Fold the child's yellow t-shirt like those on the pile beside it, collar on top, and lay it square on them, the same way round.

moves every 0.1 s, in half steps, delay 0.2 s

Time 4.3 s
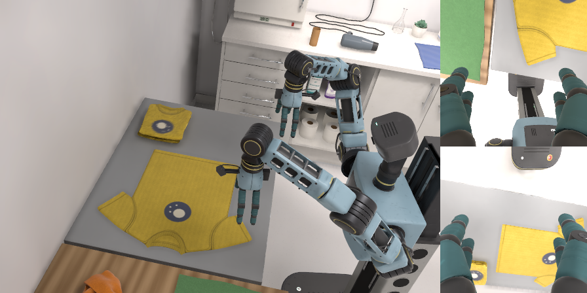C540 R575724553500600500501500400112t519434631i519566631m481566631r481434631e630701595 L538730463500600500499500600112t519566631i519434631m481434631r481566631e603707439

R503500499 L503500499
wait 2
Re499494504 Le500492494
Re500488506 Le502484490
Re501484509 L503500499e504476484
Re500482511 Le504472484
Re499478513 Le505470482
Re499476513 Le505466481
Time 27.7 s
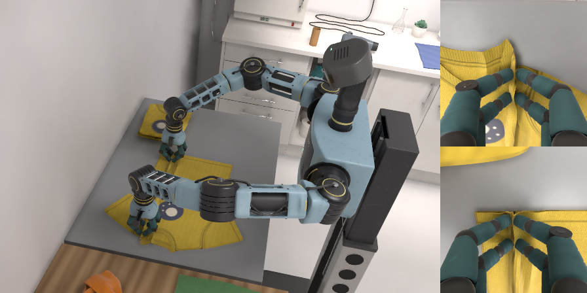C540 R481787569499600500598501482001t519490629i519507628m481508629r481492629e548706595 L465787481500600500402500518000t518510629i519493628m481492629r481508629e517700434

R504448500502500507500r500537471 L503448499501500509500
R504442500501500509500 L503442497501500509500
R503440499501498509500 L503440499501500509500
R502442501501500509500 L503440499502500507500
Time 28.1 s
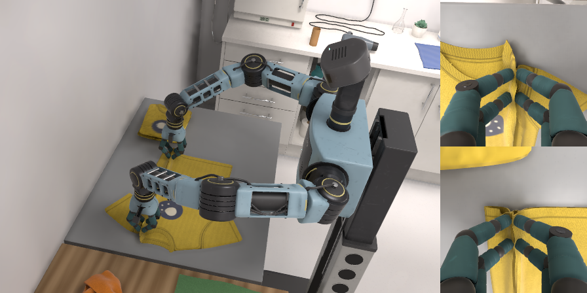C540 R480782569497600500598503482001t519490629i519507628m481508629r481492629e550703598 L465782481496600500402496517000t518510629i519493628m481492629r481508629e518696432

R502440501502500507500 L500440500502500507500
R501440503503500508500 L500440500503500510500
R502440501503500510500 L500440500503500510500
R502440501501500509500 L503440499503500510500
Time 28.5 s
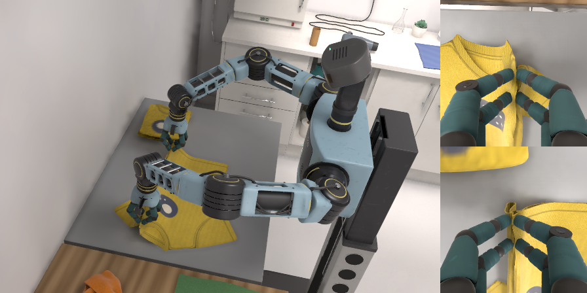C540 R480772569491600501598509482000t519490629i519507628m481508629r481492629e552698601 L465772481492600501402492517000t518510629i519493628m481492629r481508629e520690428

R502444501501500509500 L503444499501500509500
R502448501 L501448498
R502458501502500505500 L501458498500500506500
R502468501500500504500 L501468498500500504500
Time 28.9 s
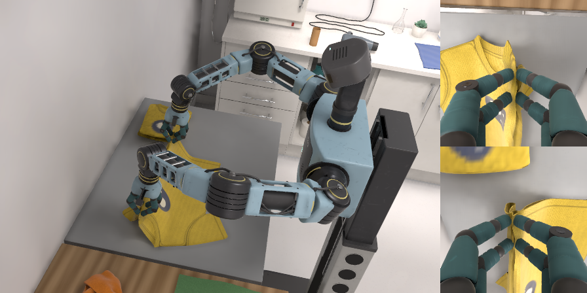C540 R480762569486599502597514482000t519490629i519507628m481508629r481492629e554693603 L464762481486599503403486517000t518510629i519493628m481492629r481508629e522685425

R502480501 L502480501
hold
hold
hold
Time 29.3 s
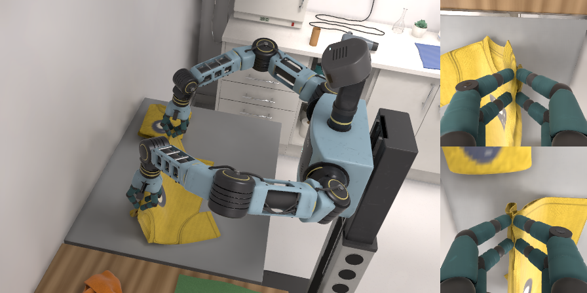C540 R480757569483599503597517483000t519490629i519507628m481508629r481492629e556691604 L464756481483599503403483517000t518510629i519493628m481492629r481508629e523682424

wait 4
R501498498 L503498499
R501492498501500503500 L501490498501500503500
R498482499 L496482499
R496470500502500505500 L494470500500500504500
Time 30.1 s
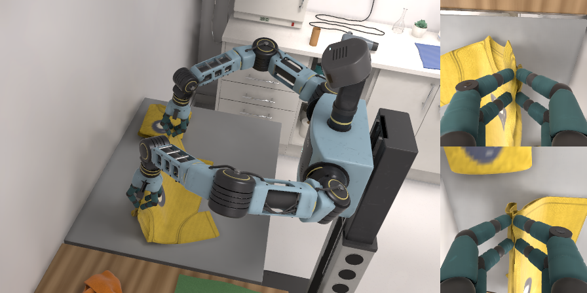C540 R480756569483599503597517483000t519490629i519507628m481508629r481492629e556691604 L464756481483599503403483517000t518510629i519493628m481492629r481508629e523682424

R491458501502500507500 L491460501502500507500
R487450501501500509500 L487450501501500509500e507480505
R484444502501500509500 L484444502501500509500e506480507
R484442502501500509500 L482442502501500509500e505480508
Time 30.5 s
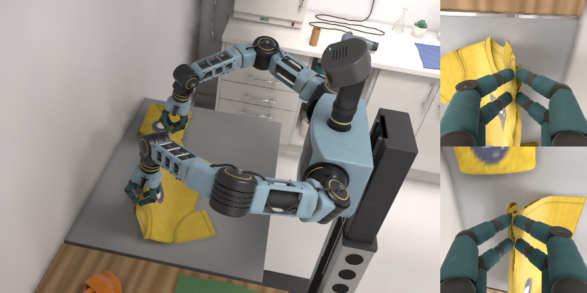C540 R478751569481598503597520483000t519490629i519507628m481508629r481492629e556689604 L463751481480598503404480517000t518510629i519493628m481492629r481508629e524681423

R481442504503500510500 L481440504503500510500e506482507
R481442504503500510500 L481442504503500510500
R480442503503500510500e497476486 L480442503503500510500
R480442503503500510500 L480442503503500510500
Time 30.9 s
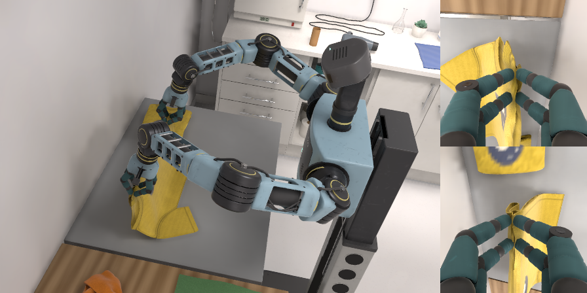C540 R475742570476597504595525483000t519490629i519507628m481508629r481492629e557686604 L459742482475597504405475517000t518510629i519494628m481492629r481508629e525677424

R480442503503500510500 L480442503503500510500
R480444503502500511500 L480444503502500511500
R479444505502500511500 L478444502500500511500
R477444504502500511500 L477444504500500511500
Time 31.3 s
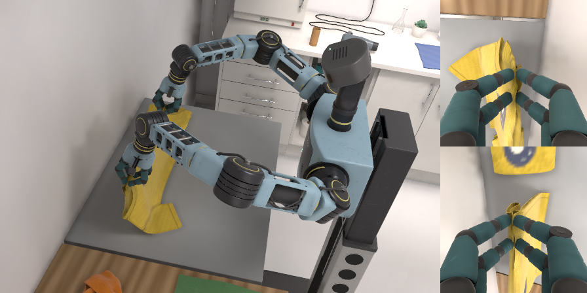C540 R471733571471595505594530484000t519490629i519507628m481508629r481492629e556682602 L455732482471595506406470517000t518510629i519494628m481492628r481508629e526674425

R477444504502500511500 L477444504503500510500
R475446503502500511500 L474446505502500511500
R475446503502500511500 L473446503502500511500
R474446505502500511500 L473446504502500511500
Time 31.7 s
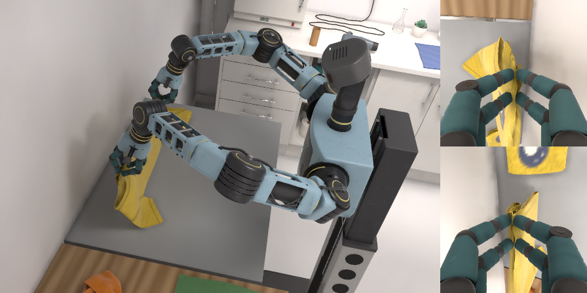C540 R467723571465594506592535484000t519490629i519507628m481508629r481492629e556680600 L451723483465594506408465516000t518510629i519494628m481492628r481508629e526672427

R473446504502500511500 L474446505502500511500
R473448504502500511500 L474448505502500511500
R472448506503500510500 L473448504502500511500
R470450506503500510500 L470450506502500511500m500536472
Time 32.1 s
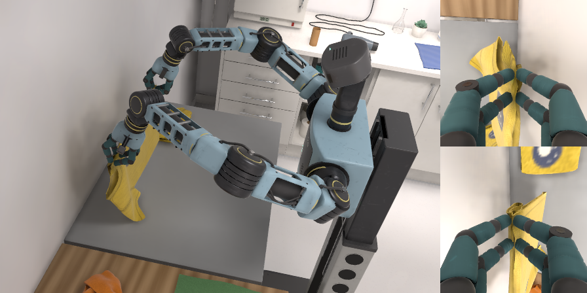C540 R462715572460591507590541484000t519490629i519507628m481508629r481492629e555677597 L446715484460591507410459516000t518510629i519494628m481492628r481508629e527670429

R470450506502500511500 L468450505502500511500
R471452504502500511500 L470454506502500511500
R473456503502500511500 L473458504
R480464503t500526483 L480464503501500509500
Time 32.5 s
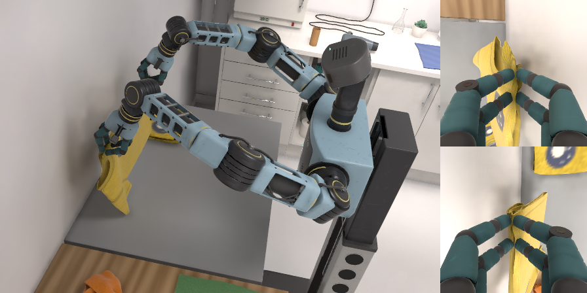C540 R456707573455589508588546485000t519490629i519507628m481508629r481492629e553676592 L440706485455589508413454516000t518510629i519494628m481492628r481508629e526670433

R486474503502500507500 L484474502
R493484502 L493484502
Lr500463471
Rr500537470
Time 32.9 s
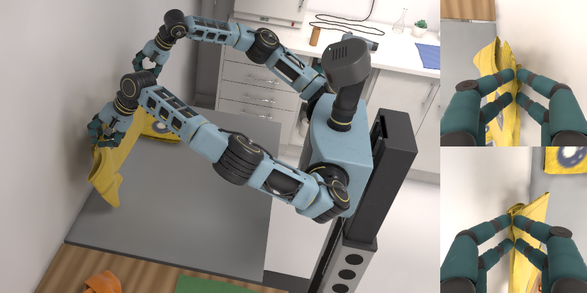C540 R452701574451587508586549485000t519490629i519506628m481508629r481492629e551674588 L436701485451587509414451515000t518510629i519494628m481492628r481508629e526669438

hold
L503498499
hold
hold
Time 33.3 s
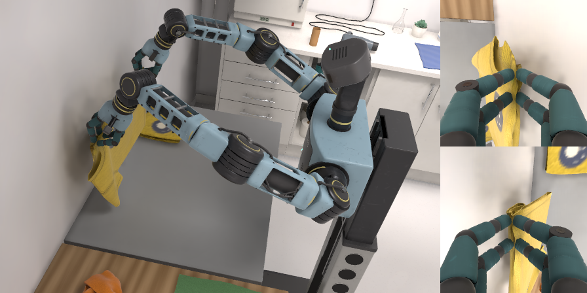C540 R452700574451587509585550485000t519490629i519506628m481508629r481492629e551674587 L436701485451587509415450515000t518510629i519494628m481492628r481508629e526669439

hold
hold
hold
hold
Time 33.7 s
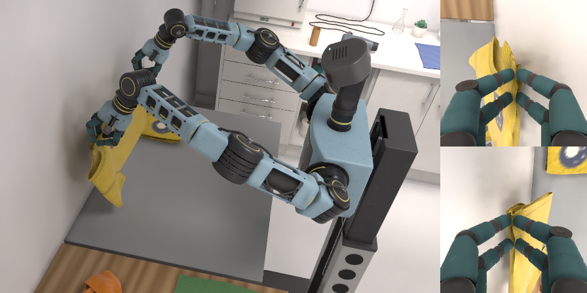C540 R452700574451587509585550485000t519490629i519506628m481508629r481492629e551674587 L436700485451587509415450515000t518510629i519494628m481492628r481508629e526669439

hold
hold
hold
hold
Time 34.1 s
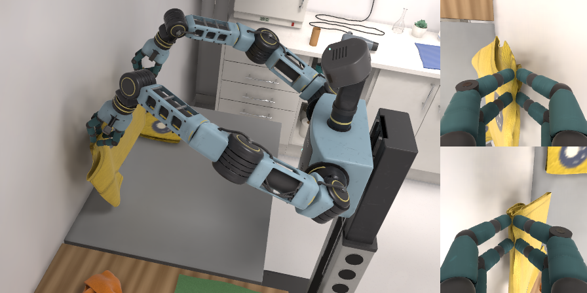C540 R452700574451587509585550485000t519490629i519506628m481508629r481492629e551674587 L436700485451587509415450515000t518510629i519494628m481492628r481508629e526669439

hold
hold
hold
hold
L504500500
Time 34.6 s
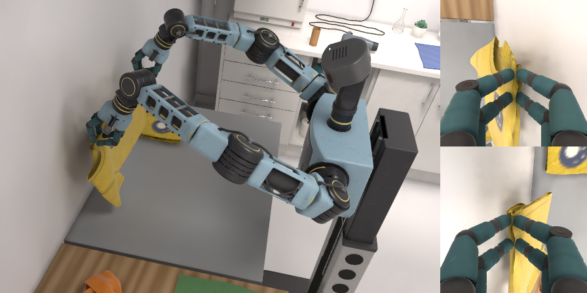C540 R452700574451587509585550485000t519490629i519506628m481508629r481492629e551674587 L436700485451587509415450515000t518510629i519494628m481492628r481508629e526669439

R502506501 L504508500
R504516501 L505516498
R504530501 L505528498
R506538500 L507536498
R511540500 L511540500
R515536499498502499500 L518538498
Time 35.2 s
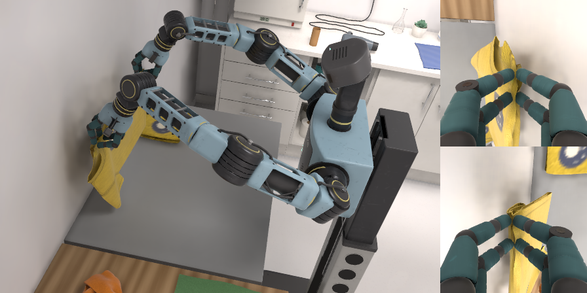C540 R452703574451587509585550485000t519490629i519506628m481508629r481492629e551675588 L436703485451587509415450515000t518510629i519494628m481492628r481508629e525670438

R526530499499502497500 L527530496501500498500
R536524495 L539524494
R548520493500500496500 L549518491500500496500e515488467
R555516491 L556516489
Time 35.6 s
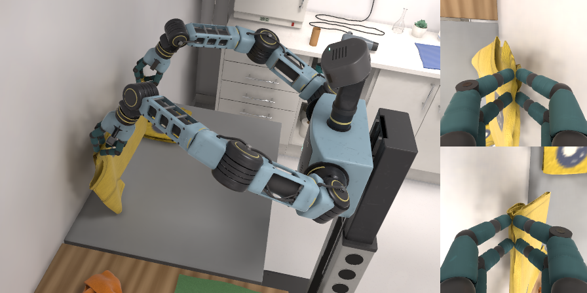C540 R453709574451587509585550484000t519490629i519506628m481508629r481492629e552677593 L438709485451587509415450515000t518510629i519494628m481492628r481508629e526671433

R557516490500500496500 L556516489500500496500
R555516491500500496500e526492527 L554518489500500496500
R550520492498500493500e521496523 L549520489500500494500
R546522492 L546522492498500493500
